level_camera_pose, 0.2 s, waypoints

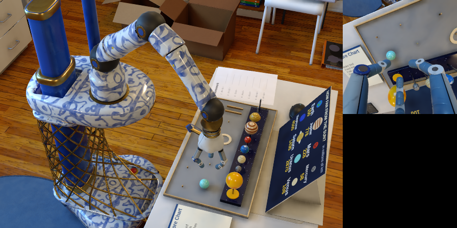R 103 1256 1071, 1 100 1, 93 -1 38, 46, tips 0 -31 147, 27 15 147, -27 15 147. Camera 1378, -2 69 72, 100 3 0
R526814518501600501593499538046t500500500i500500500m500500500

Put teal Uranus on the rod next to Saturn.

R521825512501600501593499536046t500500499i501500500
